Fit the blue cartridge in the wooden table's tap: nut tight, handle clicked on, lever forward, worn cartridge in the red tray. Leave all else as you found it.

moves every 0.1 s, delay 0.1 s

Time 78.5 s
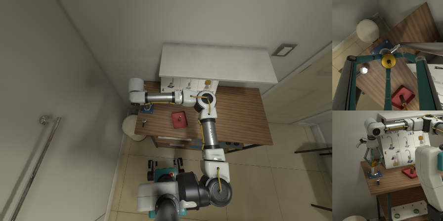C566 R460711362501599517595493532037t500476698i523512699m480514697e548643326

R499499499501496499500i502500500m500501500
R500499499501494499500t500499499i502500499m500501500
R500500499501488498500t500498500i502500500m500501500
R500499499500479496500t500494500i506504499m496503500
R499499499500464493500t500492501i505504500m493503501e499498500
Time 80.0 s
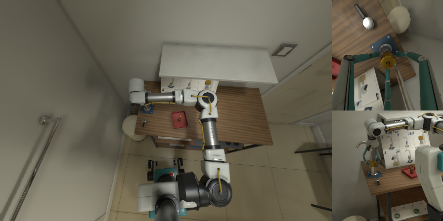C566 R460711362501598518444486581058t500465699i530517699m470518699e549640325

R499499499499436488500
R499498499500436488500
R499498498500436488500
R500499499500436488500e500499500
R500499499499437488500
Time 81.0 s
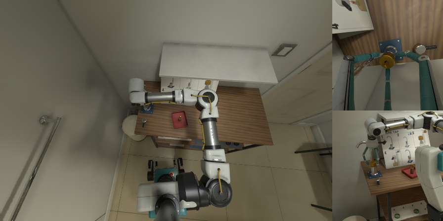C566 R461711362501598518434514426058t500465699i530517699m470518699e549638325

R499499498500436488500
R499499499499436488500
R499499499499436488500e499499500
R499499499499437488500
R499499499500437488500
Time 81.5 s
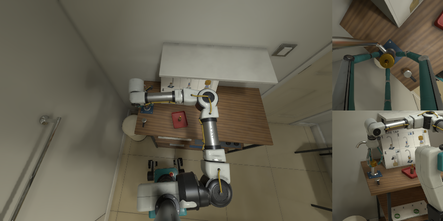C566 R460711362501598518524517404058t500465699i530517699m470518699e549637325

R499498499500436488500e499500500
R499499499499439489500
R499499499499457492500
hold
R499499499500493499500
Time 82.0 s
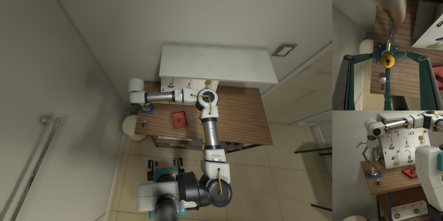C566 R460711362501598518591506459058t500465699i530517699m470518699e548637325

hold
hold
R500499499500502500500t500502500i498499500m502498500
R500499499500503500500t500508500i493496500m507495500
R500499499501504500500t500512500i490495500m510494500
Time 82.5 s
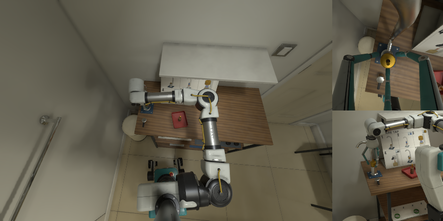C566 R460711362501598518593506464057t500465699i530517699m470518699e549637325

R499498499501506501500t500504499i495497499m505497499
R499499499501513503500t500516495i480489493m520488493
R499499499500524505500t500531489i462478483m538477483e500499500
R499499499500539507500t500541483i450472473m550471473
R499498499501552509500t500539484i451473474m548470474
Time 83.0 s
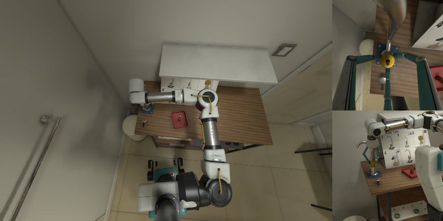C566 R461711362501598518587508451039t500474698i523512698m478514698e549637325

R499498499501559511500
R500498499502562512500i450475474m545469475e502500500
R500498499502563512500m544468475
R500498499502564512500i450477476
R499498499502564512500
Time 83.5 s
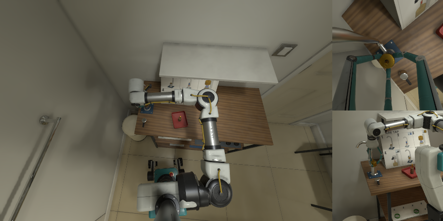C566 R461711362502598518520517404037t500475698i522510697m480515698e548637325

R499498499502564513500i451478477m545467474e503502500
R499498499502563513500
R499498499502563513500
R499498499502563512500
R499499500502564512500e500504501
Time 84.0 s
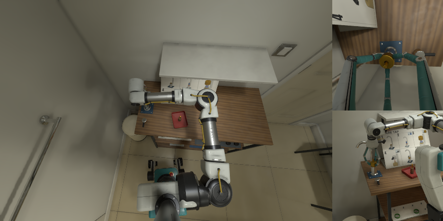C566 R461711362502598517432514428037t500475698i520512697m477512699e548638325

R499499500502564512500i454474477m549470472
R498499500503564512500
R499499500503563512500t500536486i455472477m551472471e503502500
R499499500503563512500
R499499500503563512500
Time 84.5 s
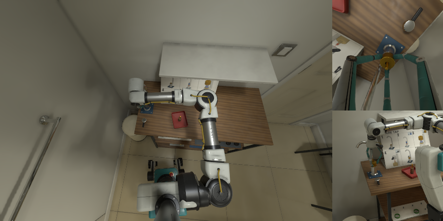C566 R461711362502599517401500514037t500477697i520514697m476511699e548639326

R499499500503564512500e503503500
R499499500503564512500t500534487i453471475m551471471
R498499500503564512500
R499499500503563512500i450472474e501505501
R499499500502563512500
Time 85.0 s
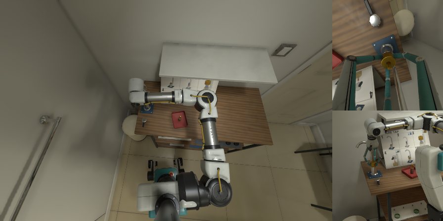C566 R461711362502598517454486588037t500478696i523512699m478514699e548640326

R499499500502563512500t500534488i448474473m548469472e503502500
R499500501503564512500
R499499501503564512500t500533488i447475471m547468472
R499500500503564512500e502505501
R500500501503564512500
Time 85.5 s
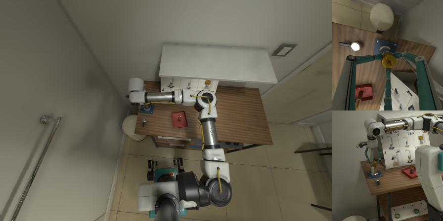C566 R461712362502599517545484588036t500477696i524512700m480515698e548642326

R500500500503560511500t500533489i446475471m546468474
R500500500502543508500
Rt500534488i445476471m544468475
R500500500
hold
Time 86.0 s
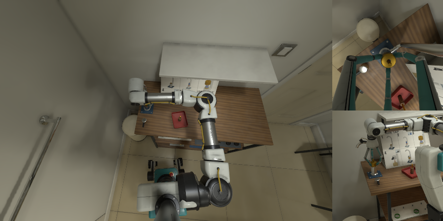C566 R461711362502599517594493532036t500476697i524512699m480513697e548643326

hold
R500500500502499500500t500518495i470488489m524484491
R500500500502498500500t500501500i500500501m500500501
R500500500502496500500t500499500i501500500
R500500500501494499500t500499500i501501500m499501500
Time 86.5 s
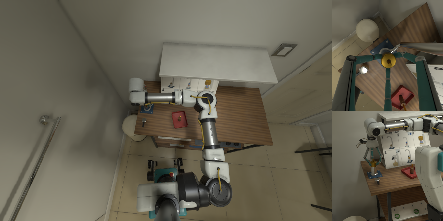C566 R461711362502598517594493533040t500474697i525512700m478514698e549643326

R500500499501488498500t500499499i502501499
R499500499500480496500t500499499m500501499e501496499
R499499499500464493500t500494501i506504500m494504501
R499498499500450491500t500491502i505504500m492504501
R498499498499441489500t500491502
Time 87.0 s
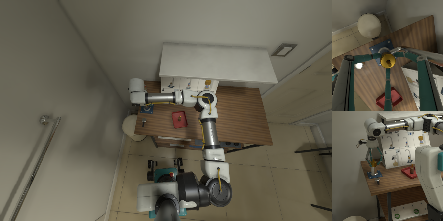C566 R461712362502598518579488560050t500468698i529515700m474516698e549642326

R499499499499438489500t500498502m497501501e500497500
R499499499499437488500t500501501i500501500
R499498499499436488500
R499499498499436488500e498498500
R499499499499436488500m500499500
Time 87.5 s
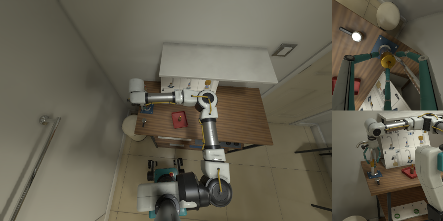C566 R461711362501598518488482598059t500464700i531518700m469518700e549640326

R499499499499436488500
R499499499499436488500e501497499
R499499499499436488500
R499499499500436488500
R499499499500437488500e499499500
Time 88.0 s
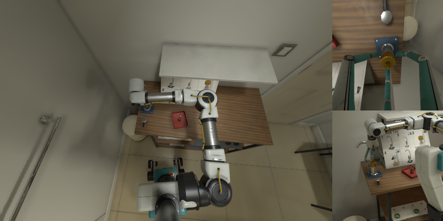C566 R461712362501598518417491555058t500464700i531518700m469518700e549639326

R499499499500437488500
R499499499499437488500
R499499498499436488500e499498500
R500499499499436488500
R500499499499436488500
